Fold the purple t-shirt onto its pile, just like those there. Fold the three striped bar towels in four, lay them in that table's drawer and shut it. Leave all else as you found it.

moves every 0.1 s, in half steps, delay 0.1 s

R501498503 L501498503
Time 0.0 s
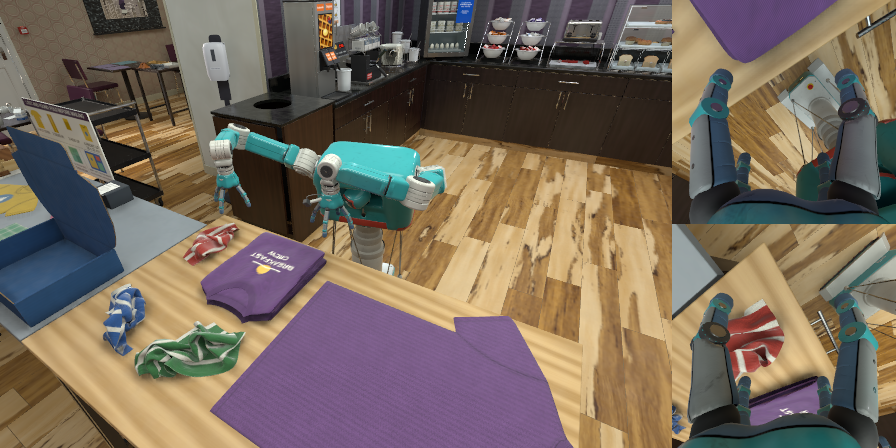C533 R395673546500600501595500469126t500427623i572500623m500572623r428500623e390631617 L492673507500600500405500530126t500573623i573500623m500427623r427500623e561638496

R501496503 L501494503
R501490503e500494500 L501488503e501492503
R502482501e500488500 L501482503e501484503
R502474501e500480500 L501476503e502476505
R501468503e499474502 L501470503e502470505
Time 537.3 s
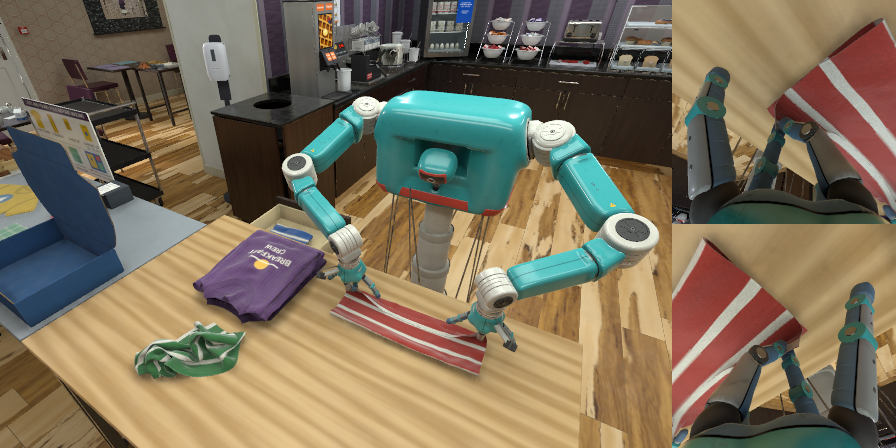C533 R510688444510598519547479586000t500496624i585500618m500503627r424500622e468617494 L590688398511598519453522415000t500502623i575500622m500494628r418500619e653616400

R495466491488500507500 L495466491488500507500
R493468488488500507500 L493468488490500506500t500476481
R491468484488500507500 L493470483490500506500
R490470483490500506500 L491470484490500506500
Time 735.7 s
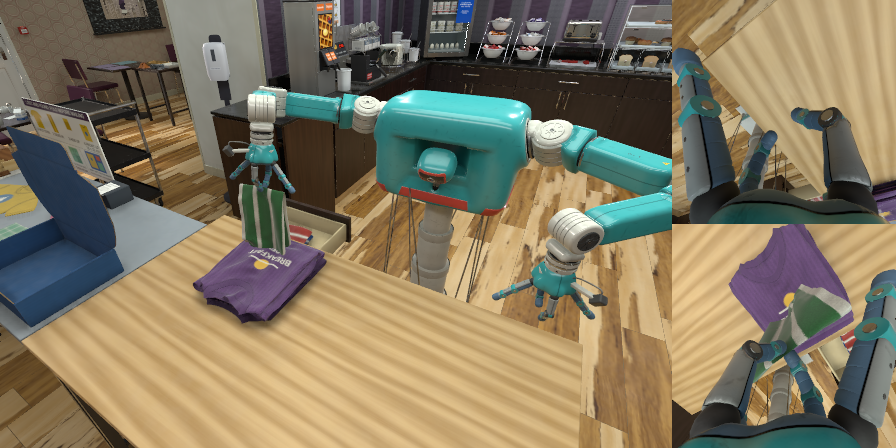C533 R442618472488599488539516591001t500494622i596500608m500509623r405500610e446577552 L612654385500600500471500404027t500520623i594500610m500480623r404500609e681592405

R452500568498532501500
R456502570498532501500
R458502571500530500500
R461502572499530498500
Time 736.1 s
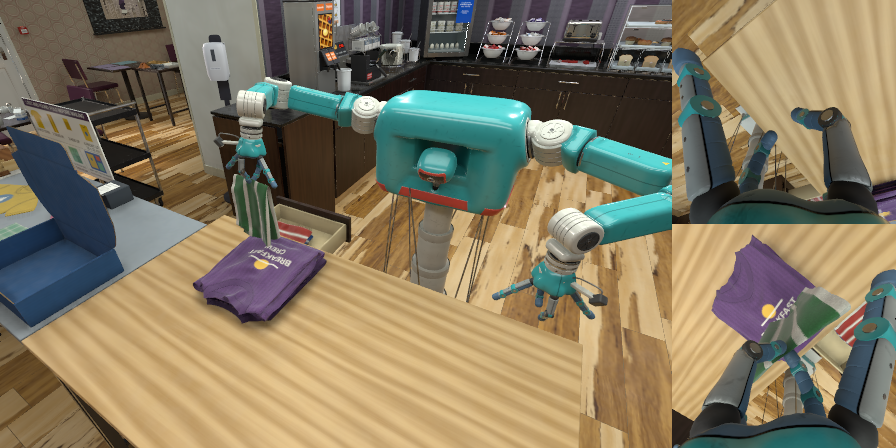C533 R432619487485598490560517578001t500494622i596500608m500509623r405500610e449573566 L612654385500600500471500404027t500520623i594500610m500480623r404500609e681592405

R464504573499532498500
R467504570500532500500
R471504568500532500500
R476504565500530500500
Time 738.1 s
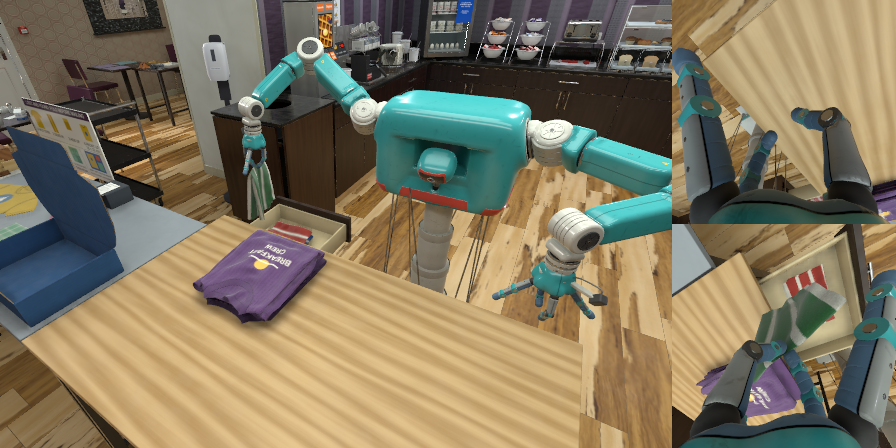C533 R421642562494600501597506475001t500494622i596500608m500509623r405500610e477550595 L612654385500600500471500404027t500520623i594500610m500480623r404500609e681592405

R509516534499514498500
R506506518
R501500506
hold
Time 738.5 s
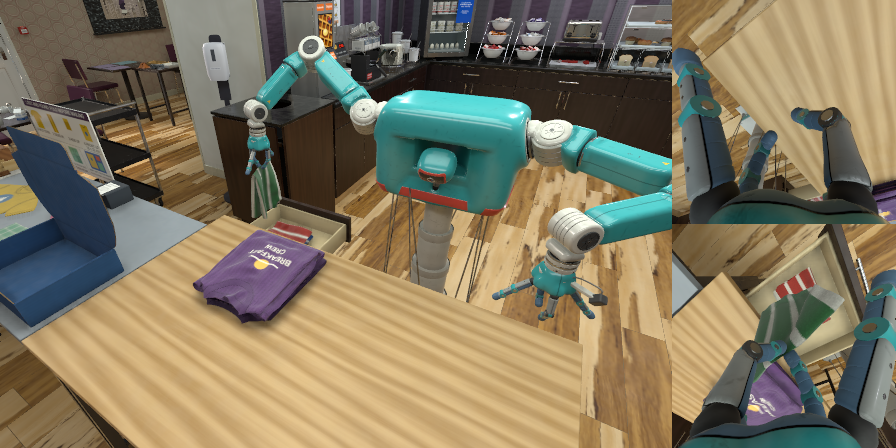C533 R423645568495600501594505468001t500494622i596500608m500509623r405500610e478550595 L612654385500600500471500404027t500520623i594500610m500480623r404500609e681592405

hold
hold
hold
E491500
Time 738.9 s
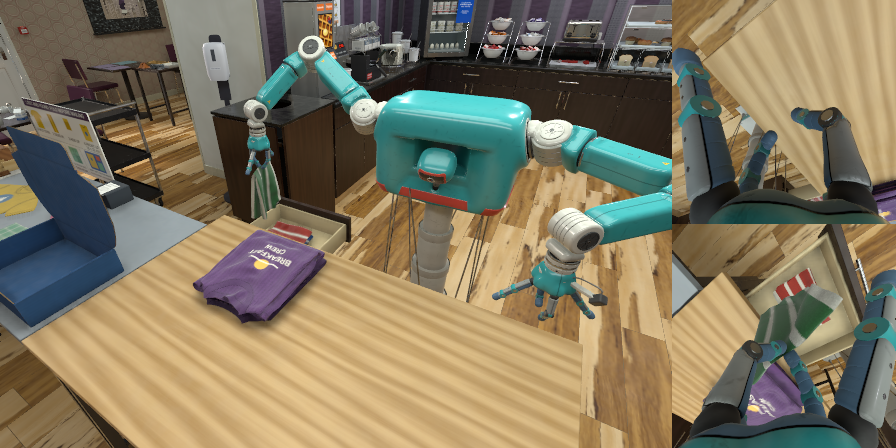C533 R423645568495600501595505468001t500494622i596500608m500509623r405500610e478550595 L612654385500600500471500404027t500520623i594500610m500480623r404500609e681592405

E469501
E437502
E403503
E377504
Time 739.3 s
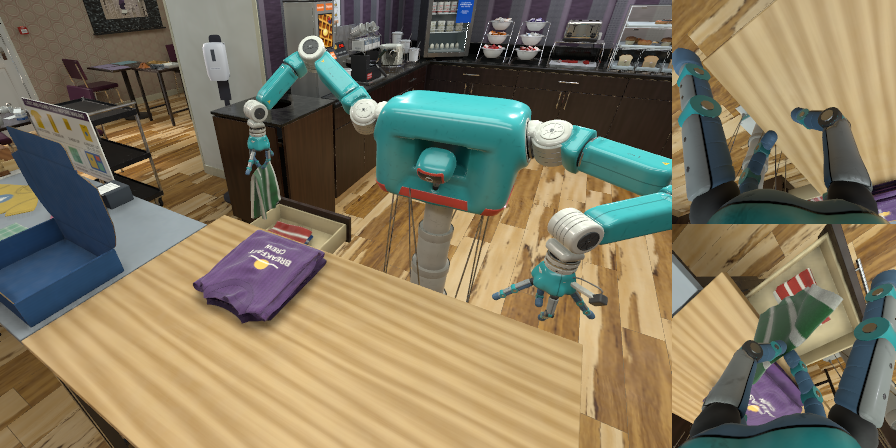C533 R423645568495600501595505468001t500494622i596500608m500509623r405500610e478550595 L612654385500600500471500404027t500520623i594500610m500480623r404500609e681592405

E362505
E361505
E373504
E397503
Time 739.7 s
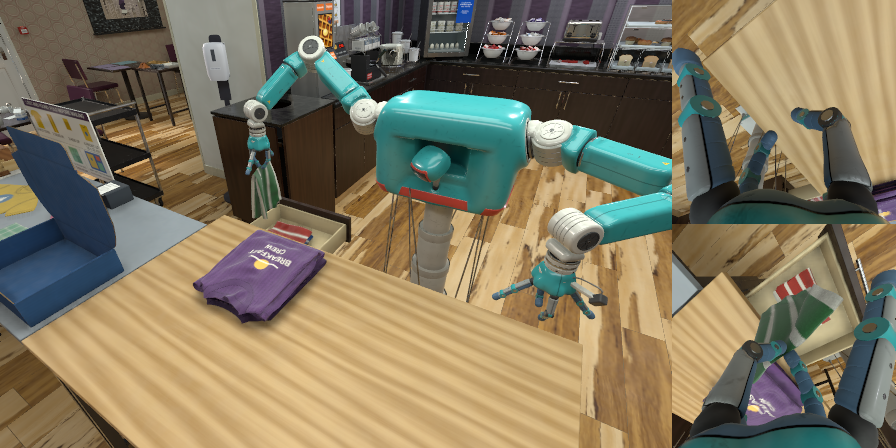C533 R423645568495600501595505468001t500494622i596500608m500509623r405500610e478550595 L612654385500600500471500404027t500520623i594500610m500480623r404500609e681592405

E431502
hold
hold
hold
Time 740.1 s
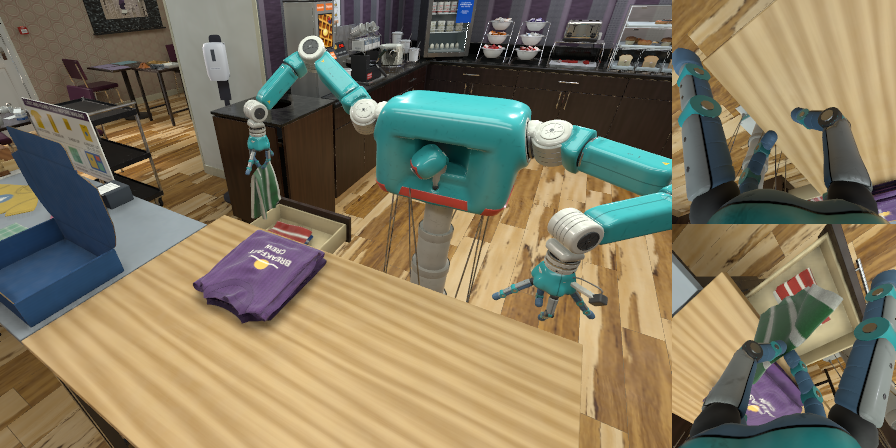C533 R423645568495600501595505468001t500494622i596500608m500509623r405500610e478550595 L612654385500600500471500404027t500520623i594500610m500480623r404500609e681592405

hold
hold
hold
R500498502
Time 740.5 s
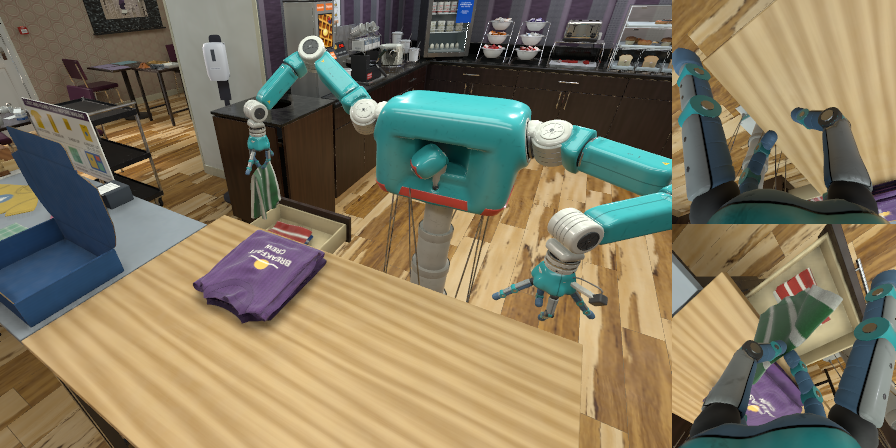C533 R423645568495600501595505468001t500494622i596500608m500509623r405500610e478550595 L612654385500600500471500404027t500520623i594500610m500480623r404500609e681592405

R494502510500504500500
R486504520500508500500
R478508530500510502500
R472512536502510502500
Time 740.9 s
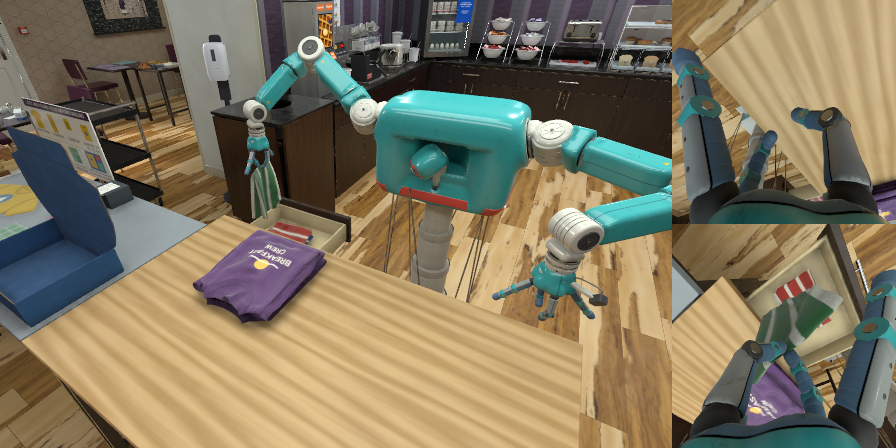C533 R421646571495600501593505464001t500494622i596500608m500509623r405500610e477551595 L612654385500600500471500404027t500520623i594500610m500480623r404500609e681592405

R468512536502512502500
R468514536502512502500
R468514534502512502500
R468514530500512502500
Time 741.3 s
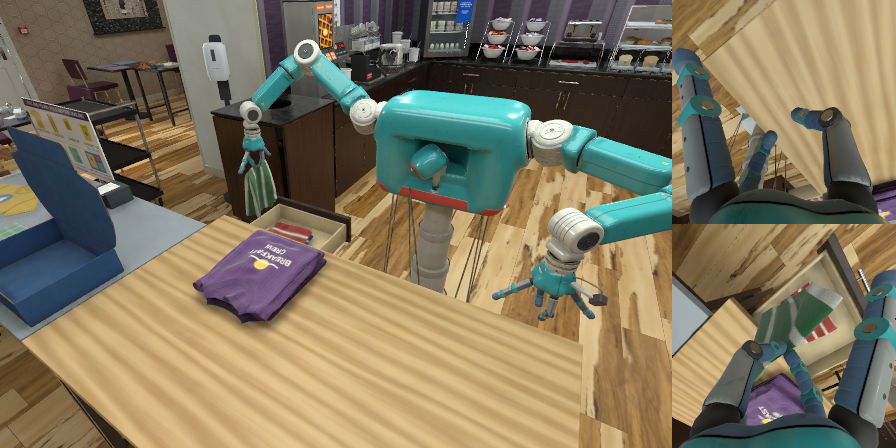C533 R414650579494600503590507456001t500494622i596500608m500509623r405500610e473554593 L612654385500600500471500404027t500520623i594500610m500480623r404500609e681592405

R466516526500512502500
R464516526502510502500
R462518524502506502500
R458518524502504504500
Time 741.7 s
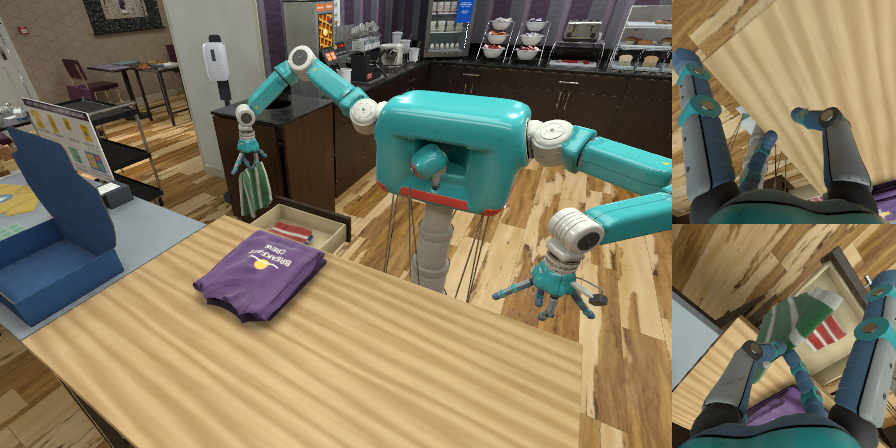C533 R406653585493600505586508450001t500494622i596500608m500509623r405500610e468559591 L612654385500600500471500404027t500520623i594500610m500480623r404500609e681592405

R456518524
R458520524
R468524518
R480528512500500502500
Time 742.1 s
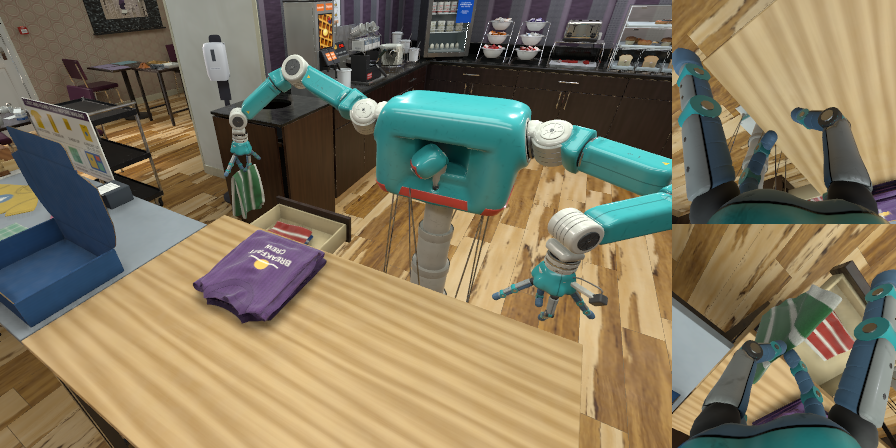C533 R397658590492600505585510449001t500494622i596500608m500509623r405500610e461566587 L612654385500600500471500404027t500520623i594500610m500480623r404500609e681592405

R494534506
R504542498
R512542494
R520538490
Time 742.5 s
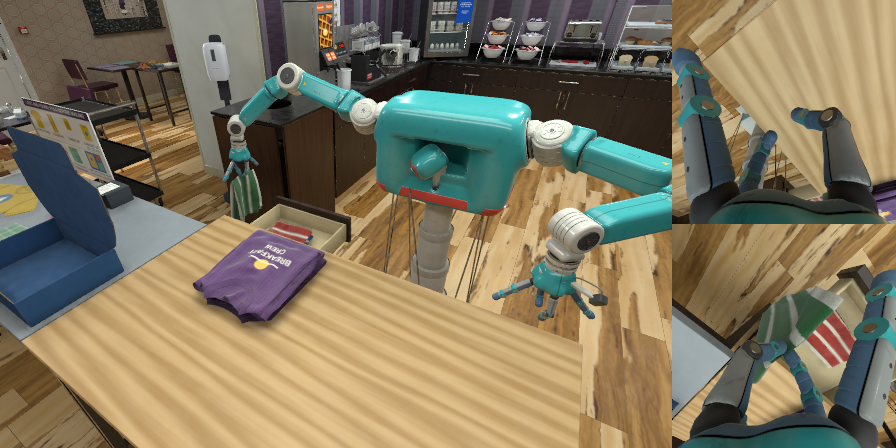C533 R396667591491599505585511449001t500494622i596500608m500509623r405500610e458570585 L612654385500600500471500404027t500520623i594500610m500480623r404500609e681592405

R528528488502500502500
R534522484
R540516480502500504500
R544516478502500504500
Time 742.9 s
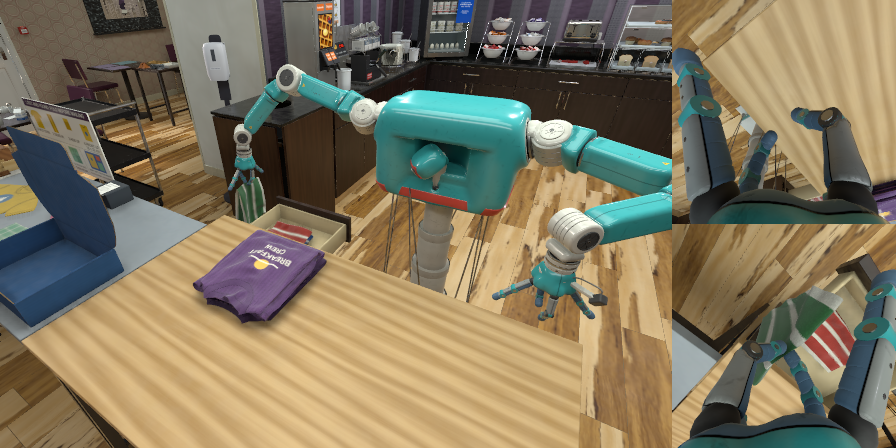C533 R402673587490599506585512449001t500494622i596500608m500509623r405500610e460568586 L612654385500600500471500404027t500520623i594500610m500480623r404500609e681592405

R542518476502500504500
R540518478502500504500
R540520480504500504500
R540520480504500506500
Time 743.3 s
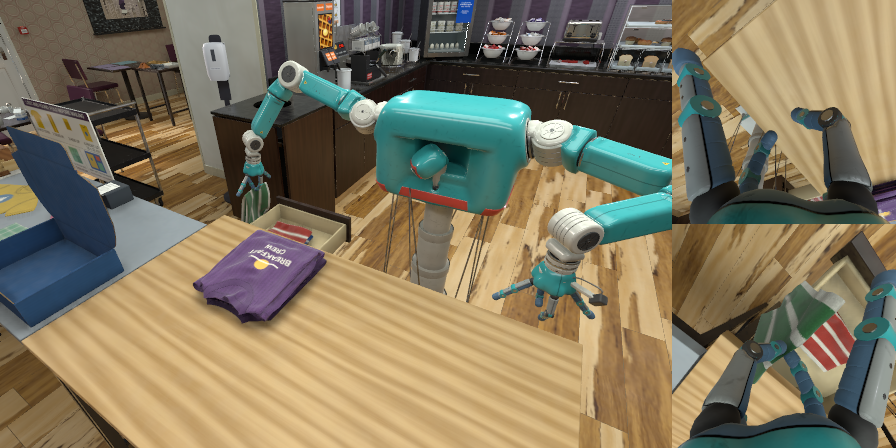C533 R411678582486599508585516449001t500494622i596500608m500509623r405500610e461566587 L612654385500600500471500404027t500520623i594500610m500480623r404500609e681592405

R538522480504500506500
R536520482502500506500
R534520482502500506500
R530518484502502506500
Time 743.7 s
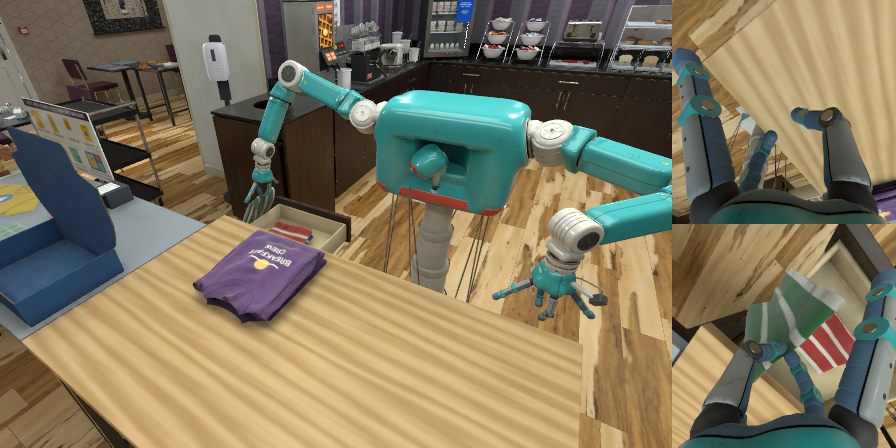C533 R419683578482598511584521450001t500494622i596500608m500509623r405500610e461567587 L612654385500600500471500404027t500520623i594500610m500480623r404500609e681592405

R524514488502502504500
R518508492502500502500
R510504496502500502500
hold
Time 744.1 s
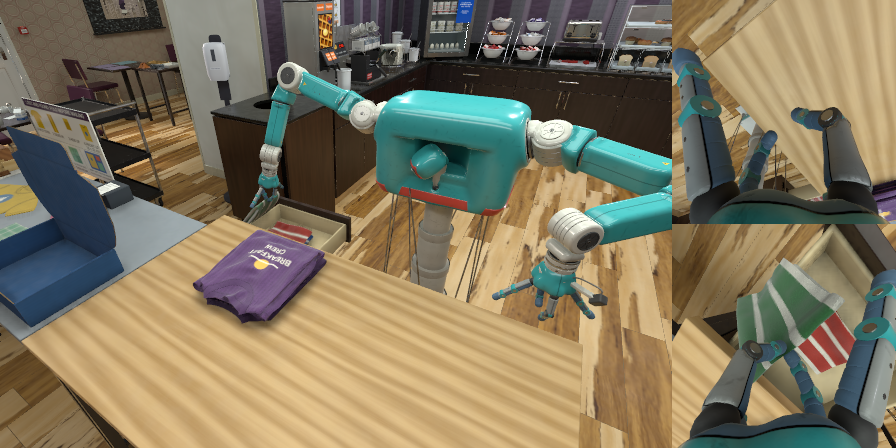C533 R424686575480597512583524450001t500494622i596500608m500509623r405500610e460568586 L612654385500600500471500404027t500520623i594500610m500480623r404500609e681592405

R500498502
hold
hold
hold
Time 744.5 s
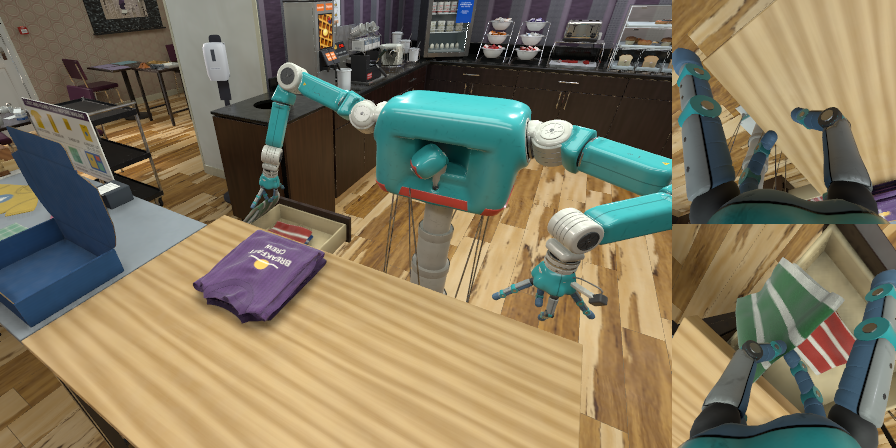C533 R424686575479597513583524450001t500494622i596500608m500509623r405500610e460568586 L612654385500600500471500404027t500520623i594500610m500480623r404500609e681592405

hold
R510504496500500502500
R520514490502500504500
R530524486504500506500
R534528482506500508500
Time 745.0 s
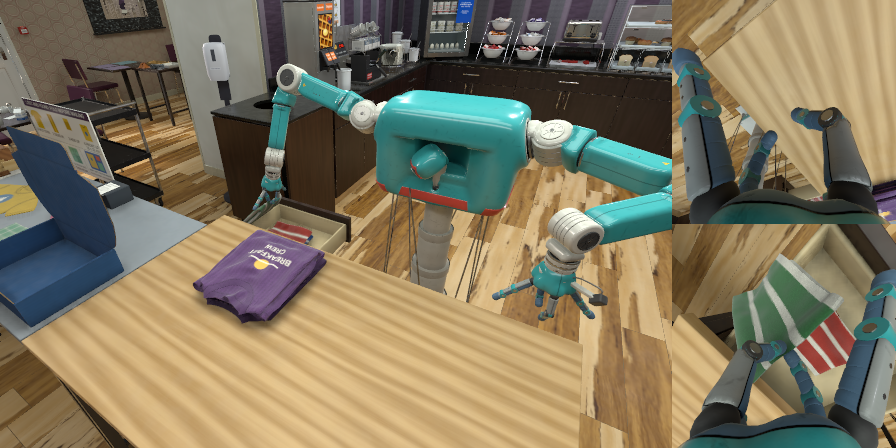C533 R428689573477596514582527450001t500494622i596500608m500509623r405500610e459570585 L612654385500600500471500404027t500520623i594500610m500480623r404500609e681592405

R534528482506500508500
R534530480504500508500
R536530480504500510500
R536530482504500510500e482538480
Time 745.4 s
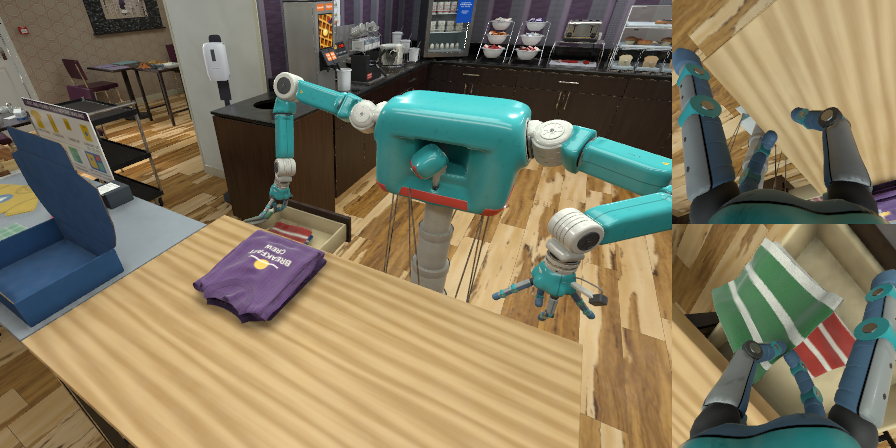C533 R435696569470594518581535452001t500494622i596500608m500509623r405500610e455577583 L612654385500600500471500404027t500520623i594500610m500480623r404500609e681592405

R534532482506500510500
R532532480506500510500
R536534484506500510500
R534532482506500512500
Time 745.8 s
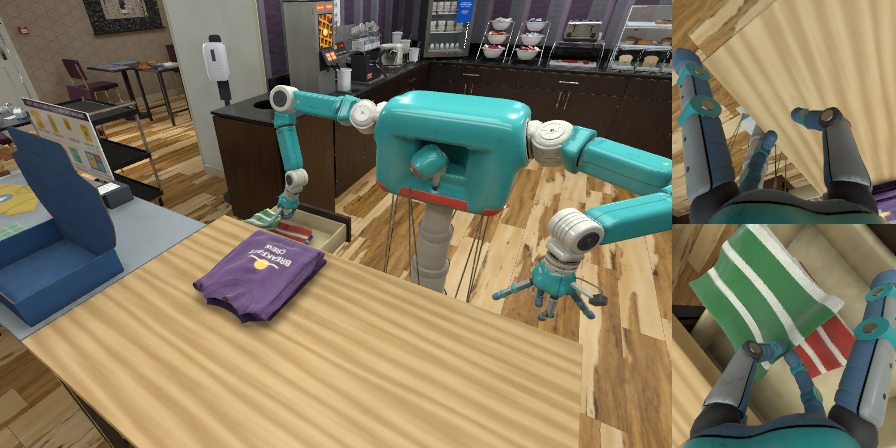C533 R442703565463591522578543454001t500494622i596500608m500509623r405500610e451587578 L612654385500600500471500404027t500520623i594500610m500480623r404500609e681592405

R534532484506500512500e494562484
R534534482506500512500e498568492
R534534484506500512500e502572490
R534534484508500512500e504570490
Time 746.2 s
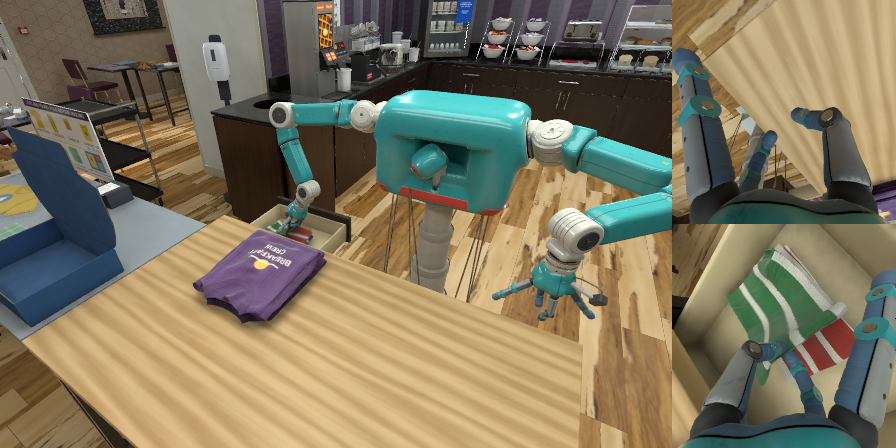C533 R449711561456586526574551456001t500494622i596500608m500508623r405500610e451602575 L612654385500600500471500404027t500520623i594500610m500480623r404500609e681592405

R532532484508502512500e510572492
R534534484506502510500e516574494
R532530484506500510500e514566484
R528524486506500508500
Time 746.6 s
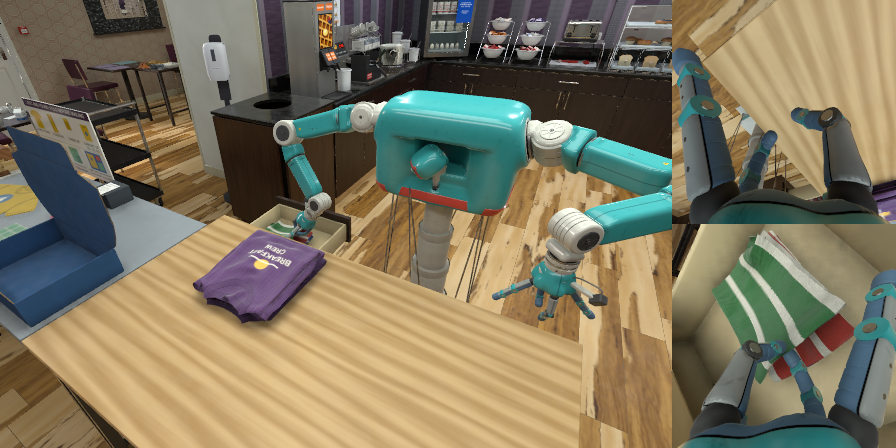C533 R456718558449580531569560459001t500494622i596500608m500508623r405500610e453617573 L612654385500600500471500404027t500520623i594500610m500480623r404500609e681592405

R520518488504500506500
R516512492504500504500
R508506496
hold
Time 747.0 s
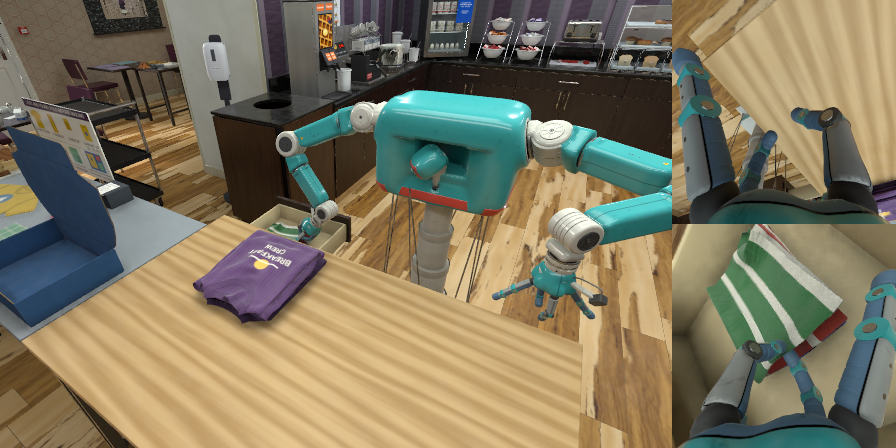C533 R459721556446578533567563461001t500494622i596500608m500508623r405500610e455624570 L612654385500600500471500404027t500520623i594500610m500480623r404500609e681592405

hold
R502498500
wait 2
R502498500498500498500t500488501m500509500
R502496500496500494500t500482501m500515500
